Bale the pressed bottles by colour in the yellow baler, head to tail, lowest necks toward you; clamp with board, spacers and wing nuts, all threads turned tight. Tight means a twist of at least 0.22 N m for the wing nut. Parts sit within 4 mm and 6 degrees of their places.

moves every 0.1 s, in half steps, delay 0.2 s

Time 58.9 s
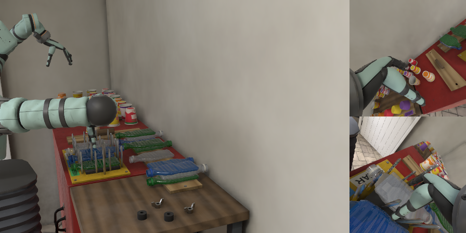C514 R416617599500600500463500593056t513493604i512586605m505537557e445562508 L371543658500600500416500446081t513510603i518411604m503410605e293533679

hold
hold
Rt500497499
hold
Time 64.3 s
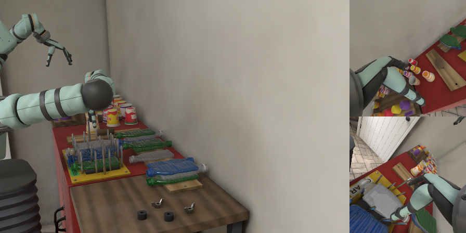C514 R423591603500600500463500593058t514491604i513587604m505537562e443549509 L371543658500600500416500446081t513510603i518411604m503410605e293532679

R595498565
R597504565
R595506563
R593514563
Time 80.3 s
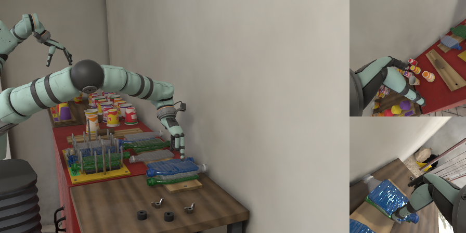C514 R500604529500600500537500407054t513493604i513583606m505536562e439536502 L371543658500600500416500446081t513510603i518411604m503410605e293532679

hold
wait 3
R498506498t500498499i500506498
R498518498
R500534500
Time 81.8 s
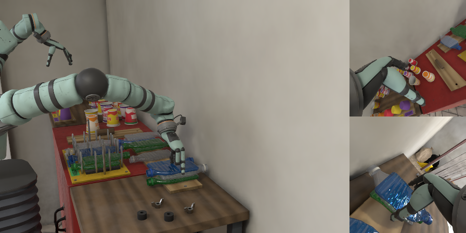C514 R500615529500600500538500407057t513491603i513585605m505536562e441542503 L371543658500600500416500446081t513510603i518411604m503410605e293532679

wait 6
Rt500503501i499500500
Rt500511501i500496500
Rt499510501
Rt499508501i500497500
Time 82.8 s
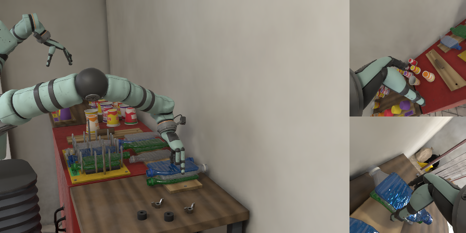C514 R500615529500600500538500407056t513492603i513584605m505536562e441542503 L371543658500600500416500446081t513510603i518411604m503410605e293532679

Rt500503501
Rt500506501i500494502m500500499
Rt501508501i500491502m500500497
R498490498
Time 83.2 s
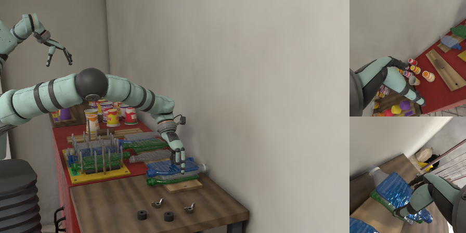C514 R500615529500600500538500407048t513499604i513582605m505536562e441542503 L371543658500600500416500446081t513510603i518411604m503410605e293532679

R498478498m500500497
R498454500t500508501m500500497
R496430500
R481410509m500500497
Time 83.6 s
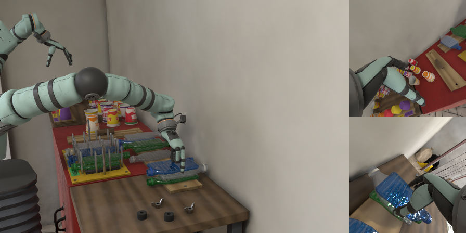C514 R500612529500600500538500407046t513500605i512580606m505537559e440539502 L371543658500600500416500446081t513510603i518411604m503410605e293533679

R463400520
R438414537
R415442553m500500498
R402470563
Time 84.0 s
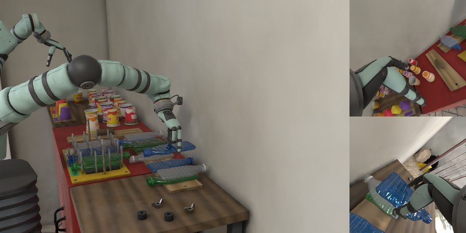C514 R493591533501600500538500407046t513500605i512580606m505537555e435528501 L371543658500600500416500446081t513510603i518411604m503410605e293532679

R396488566
R394496566m500501499
R394498566
R392498566500502502500
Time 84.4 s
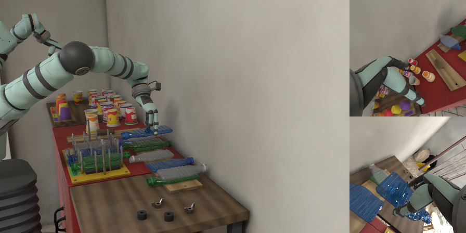C514 R471587548501600500538500408046t513500605i512580606m505537554e432522505 L371543658500600500416500446081t513510603i518411604m503410605e293533679

R392500564
R394500564
R394498566
R394502566e498508572
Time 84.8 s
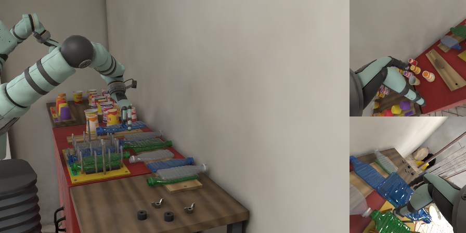C514 R451587561501600500537499407046t513500605i512580606m505538553e430519516 L371543658500600500416500446081t513510603i518411604m503410605e293532679

R396506562e498516576
R417524550
R446550531
R471552514
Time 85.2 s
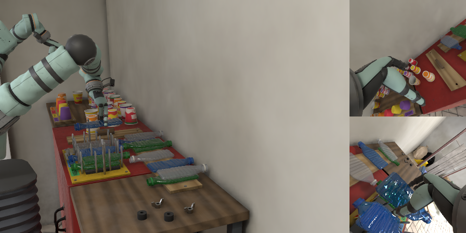C514 R427590576501600499537499407046t513500605i512580606m505538553e430522531 L371543659500600500416500446081t513510603i518411604m503410605e293532679

R490538501
R498518496
R498504496
hold
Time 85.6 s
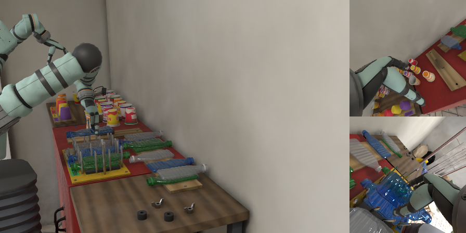C514 R424598578500600500537499407046t513500605i512580606m505538553e432528535 L371544659500600500416500446081t513510603i518411604m503410605e293532679

R498498498
hold
hold
hold
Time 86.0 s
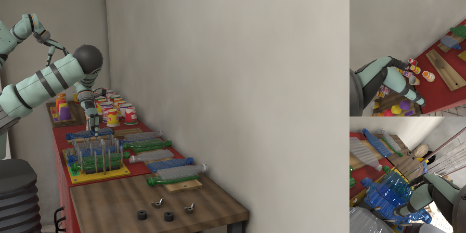C514 R424599578500600500537500407046t513500605i512580606m505538553e432528535 L371543659500600500416500446081t513510603i518411604m503410605e293532679

hold
R498506498
R498516498
R500532498
R500544498
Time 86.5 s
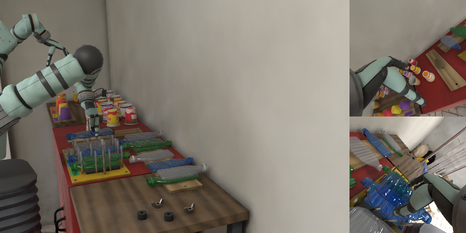C514 R423600578500600500537500407046t513500605i512580606m505538553e433529536 L371543658500600500416500446081t513510603i518411604m503410605e293532679

R500544498
R500538498
R498528498
R498518496
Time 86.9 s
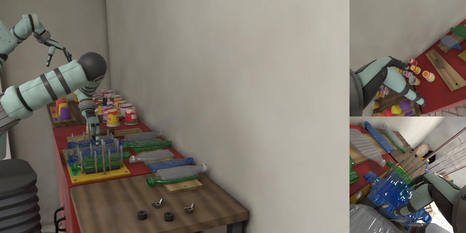C514 R424609579500600500537500407046t513500605i512580606m505538553e435536539 L371543659500600500416500446081t513510603i518411604m503410605e293532679

hold
hold
R500498498
hold
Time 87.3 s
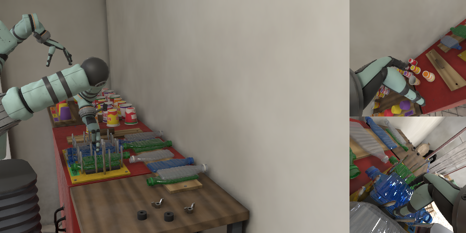C514 R424613579500600500537500407046t513500605i512580606m505538553e435538539 L371543658500600500416500446081t513510603i518411604m503410605e293532679

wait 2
Rt500503500i500496500
R498500498t501500500i500499500
Rt500499500i500501500
Rt500499500i500502500
Rt500498500i500502500
Rt500497501i500502500
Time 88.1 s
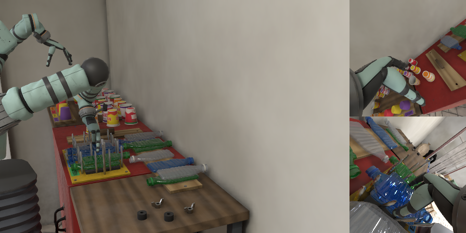C514 R424613579500600500537500407049t513498605i512582606m505538553e436538539 L371543659500600500416500446081t513510603i518411604m503410605e293532679

Rt500492499i501505499m500499503
Rm500500505
Rm500500505
Ri500503499m500500505
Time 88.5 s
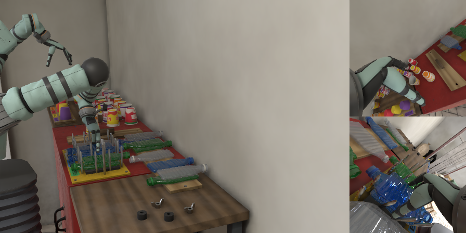C514 R424614579500600500537500407058t513491604i513586605m505537557e436538539 L371543659500600500416500446081t513510603i518411604m503410605e293532679

R500494496t499500500i500501500m500500504
R500484496t500501500m500499504
R500470498
R498446498m500500501
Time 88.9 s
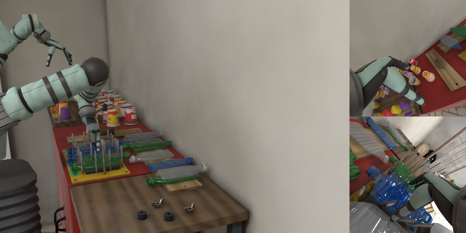C514 R424611579500600500537500407058t513491604i513588604m505537562e435537539 L371543659500600500416500446081t513510603i518411604m503410605e293532679

R500422496
R517408485t500499500
R538408472
R567438452
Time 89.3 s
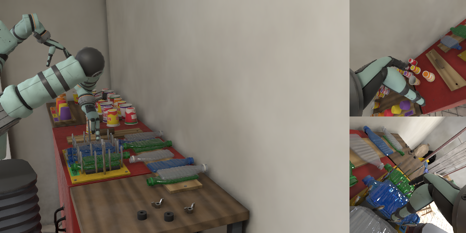C514 R426594577500600500537500407059t513491604i513587604m505537562e432526534 L371543659500600500416500446081t513510603i518411604m503410605e293532679

R594476437
R606496430
R608502428e512510435
R604502430e511514443
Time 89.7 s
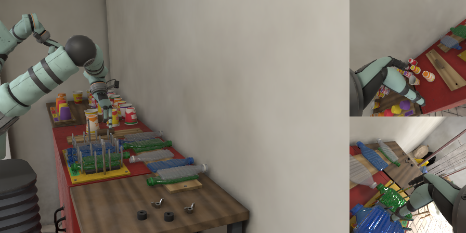C514 R447589564499600500537501407059t513491604i513587604m505537562e431520518 L371543658500600500416500446081t513510603i518411604m503410605e293533679

R604502430
R604502428
R606502428
R606502430
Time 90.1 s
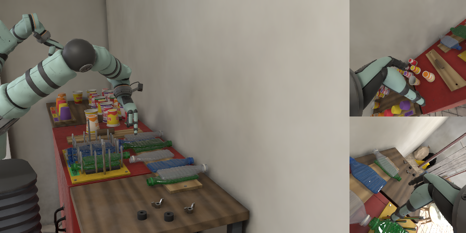C514 R470590548499600500537501407059t513491604i513587604m505537562e433523506 L371543658500600500416500446081t513510603i518411604m503410605e293532679

R606506430
R602520431
R591538439
R562558457
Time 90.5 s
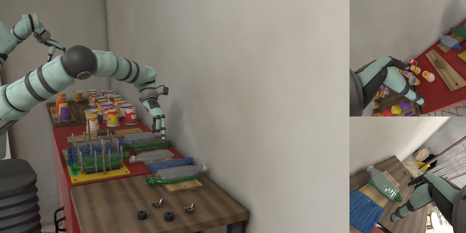C514 R493593533499600500537501407059t513491604i513587604m505537562e435528502 L371543658500600500416500446081t513510603i518411604m503410605e293532679

R533568476
R513556491
R502534498
R498514500
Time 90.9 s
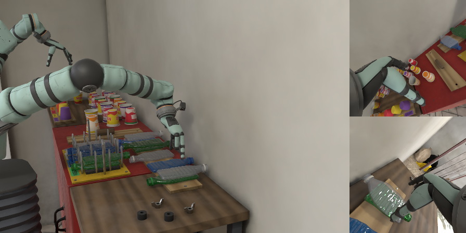C514 R500606529499600500537500407059t513491604i513587604m505537562e439537502 L372543658500600500416500446081t513510603i518411604m503410605e293532679

hold
R498498498
hold
hold
hold
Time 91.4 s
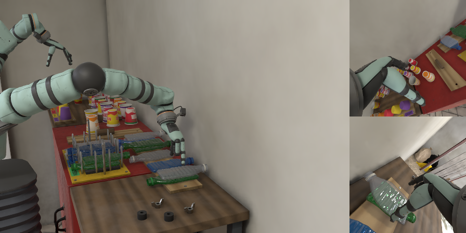C514 R500607528500600500537500407059t513491604i513587604m505537562e439538502 L371543658500600500416500446081t513510603i518411604m503410605e293532679

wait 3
R496496500
hold
R498496500
hold
hold
R498508500500502500500
R498520500
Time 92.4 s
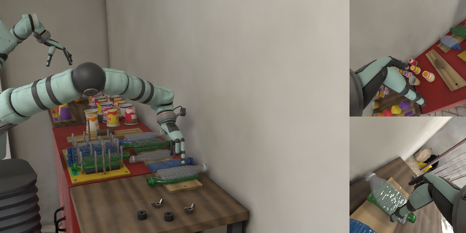C514 R500607529500600500537500407059t513491604i513587604m505537562e439538502 L371543658500600500416500446081t513510603i518411604m503410605e293532679

R498534500500504500500
R498546500
R498538500500504498500
R498524498
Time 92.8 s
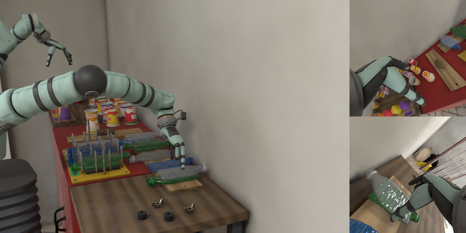C514 R500615529500600500535500406059t513491604i513587604m505537562e441542504 L371543658500600500416500446081t513510603i518411604m503410605e293532679

R496510498
hold
hold
hold
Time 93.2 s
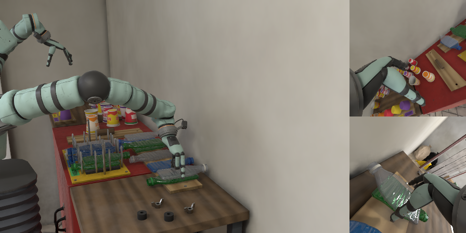C514 R500619529501600500534499406059t513491604i513587604m505537562e442544504 L371543658500600500416500446081t513510603i518411604m503410605e293532679

Rt500503501i500495501
Rt500505501i500493501
Ri500493501
Rt500505500i500495500
Rt500504500i500496500
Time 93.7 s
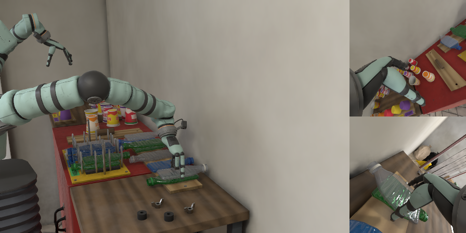C514 R500619529501600500534499406053t513494605i513582605m505537562e442544504 L371543658500600500416500446081t513510603i518411604m503410605e293532679

Rt500502500i500498500
Rt500506501i500494501m500500499
Rt500508502i500492501m500500497
R498496500
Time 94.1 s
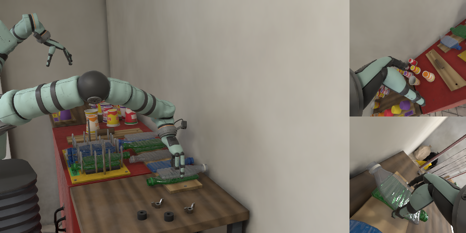C514 R500619529501600500534500406049t513496604i513579605m505537562e442544504 L371543658500600500416500446081t513510603i518411604m503410605e293532679

R498484500t500509501i500491501m500500497
R496468498m500500497
R492442498
R486418497502504500500m500500497
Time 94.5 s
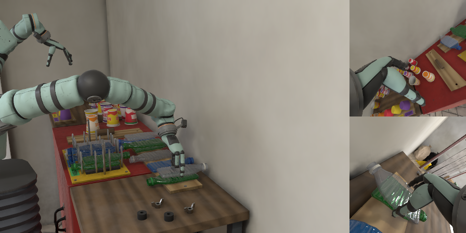C514 R500614529501600500534500406046t513498605i513578606m505537558e441542504 L371543658500600500416500446081t513510603i518411604m503410605e293532679

R473400509504514500500
R457396524506528500500
R433420546510548499500m500500498
R416448566514564497500
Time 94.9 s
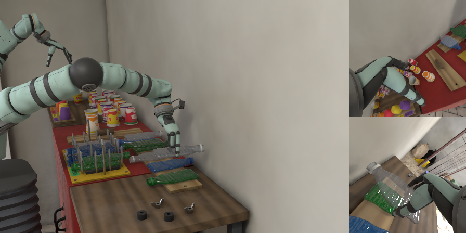C514 R494596531501600503523503403046t513498605i513577606m505537556e437531502 L371543658500600500416500446081t513510603i518411604m503410605e293532679

R410470575516574497500
R410482575516576497500m500501498
R410486575516576499500
R410488573516576501500
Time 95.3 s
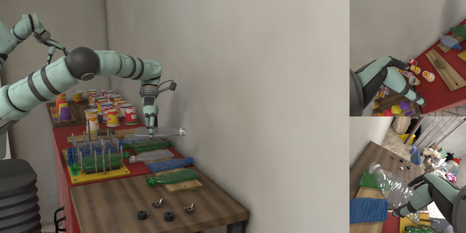C514 R474588550511599513465516408046t513498605i513577606m505537553e435528507 L371543658500600500416500446081t513510603i518411604m503410605e293532679

R414492569514576501500
R420494566512578503500
R425494560510578507500
R431496556508576508500
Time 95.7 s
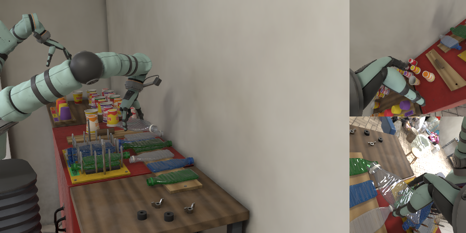C514 R456586565519597514421524444047t513498605i513577606m505538552e438533508 L371543658500600500416500446081t513510603i518411604m503410605e293532679

R435498553505578510500
R437500549505578514500
R439500549505578514500
R441500547505578514500
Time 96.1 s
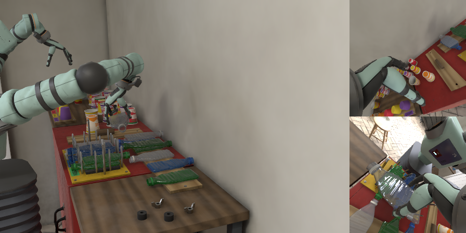C514 R444586575519598507402519490047t513498605i513577606m505538552e441540507 L371543658500600500416500446081t513510603i518411604m503410605e293532679

R441500547505576514500
R441500547505576514500
R441502549505578514500
R441500549505578514500
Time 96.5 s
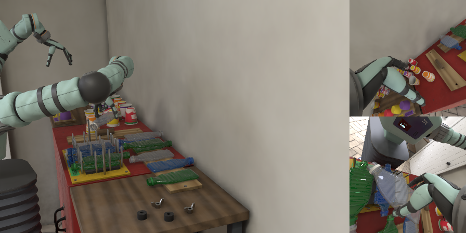C514 R430586587511599500415510553047t513498605i513577606m505538552e442546505 L371543658500600500416500446081t513510603i518411604m503410605e293532679

R441500547505576512500
R443506545505572512500
R458534532505554510500
R475558517504530506500
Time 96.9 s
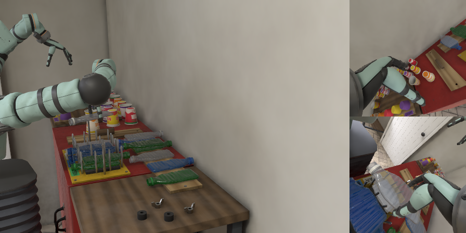C514 R418588597503600499455502589047t513498605i513577606m505538552e442546506 L371543658500600500416500446081t513510603i518411604m503410605e293532679

R488552507502514504500
R496534502
R498516498
hold
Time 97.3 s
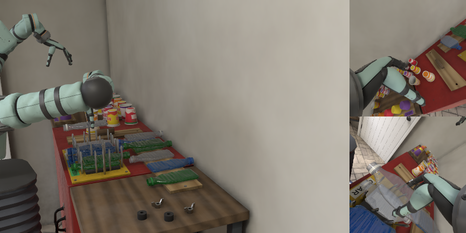C514 R416598599500600499463501593047t513498605i513577606m505538552e443550507 L371543658500600500416500446081t513510603i518411604m503410605e293532679

hold
hold
hold
hold
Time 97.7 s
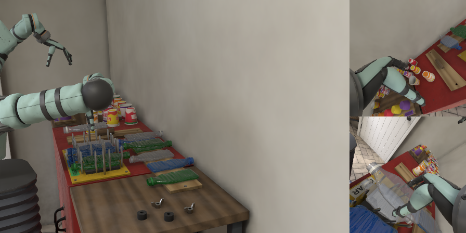C514 R416599599500600500463500593047t513498605i513577606m505538552e443550507 L371543658500600500416500446081t513510603i518411604m503410605e293532679

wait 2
R498506498
R498516498
R498532498
R500544498502502500500
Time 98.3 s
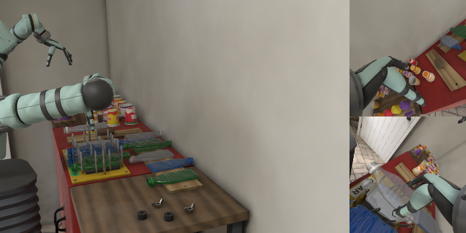C514 R416601599500600500463500593047t513498605i513577606m505538552e444551507 L371543658500600500416500446081t513510603i518411604m503410605e293532679

R500544498
R498538498
R498528496
R498518496
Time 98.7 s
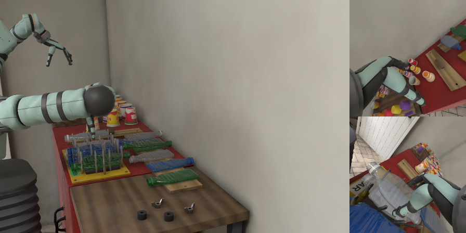C514 R416611599500600500464500593047t513498605i513577606m505538552e445556508 L371543658500600500416500446081t513510603i518411604m503410605e293532679

R498508496
hold
hold
hold
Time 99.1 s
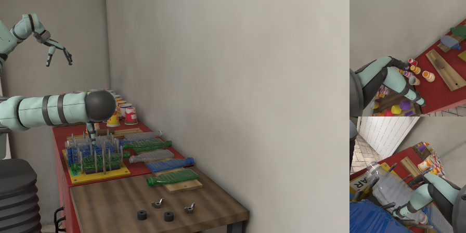C514 R416613598500600500464500593047t513498605i513577606m505538552e445558508 L371543658500600500416500446081t513510603i518411604m503410605e293532679

Rt500504500i500496500
R498500498t501500500i500499500
Rt500499500i500501500
Rt500498500i500502500
Rt500498500i500502500
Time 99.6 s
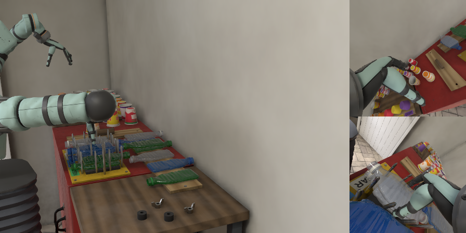C514 R416614598500600500464500593049t513497604i513579606m505538552e445558508 L371543658500600500416500446081t513510603i518411604m503410605e293532679

Rt500498500i500502500
Rt500496499i500506499m500499504
Rm500498506
Ri500505499m500498506
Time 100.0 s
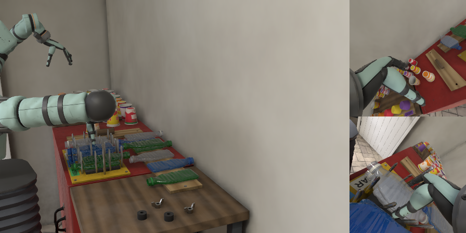C514 R416614598500600500464500593053t513494604i513582605m505538553e445558508 L371543658500600500416500446081t513510603i518411604m503410605e293532679

Rm500500505
Rm500501504
Rt500498500m500501503
R500496498
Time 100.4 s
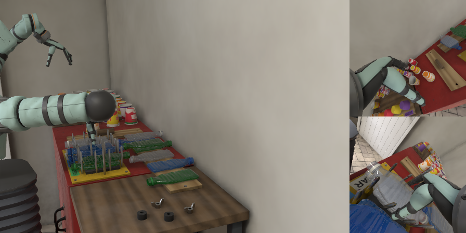C514 R416614598500600500464500593057t513492604i513587604m505537561e445558508 L371543658500600500416500446081t513510603i518411604m503410605e293532679

R500498498m500500501
hold
hold
Rt499498499
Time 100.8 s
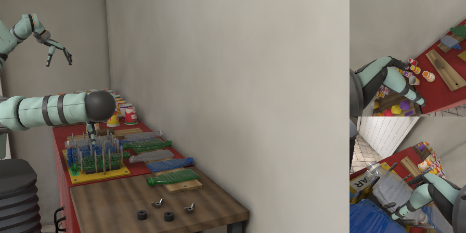C514 R416614599500600500464500593057t513492604i513587604m505537562e445558508 L371543658500600500416500446081t513510603i518411604m503410605e293532679

hold
R498496498t499500499i500499500
R498494500
R498488500
R498476498t500500501
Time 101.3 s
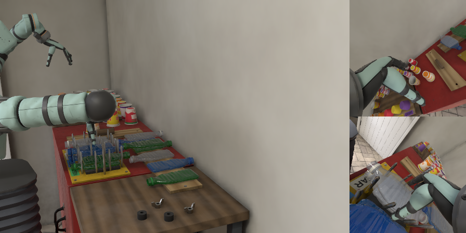C514 R416613599500600500464500593057t512492603i513586604m505537562e445558508 L371543658500600500416500446081t513510603i518411604m503410605e293532679

R498454498
R498426498
R512410505
R537406520
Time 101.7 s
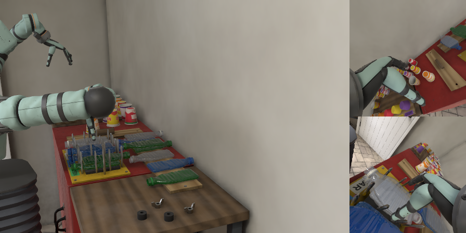C514 R416601599500600500464500593057t512492604i513586604m505537562e444553507 L371543658500600500416500446081t513510603i518411604m503410605e293532679

R564428542
R589466561
R604494572
R608506574500500498500
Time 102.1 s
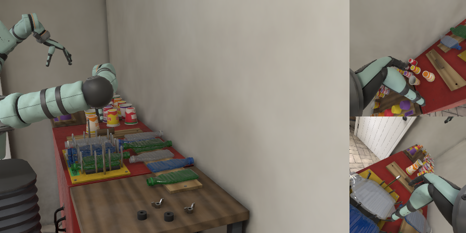C514 R432589610499600500464500593057t512492604i513586604m505537562e444549514 L371543658500600500416500446081t513510603i518411604m503410605e293532679

R606514572
R602526570
R583546555
R552568533
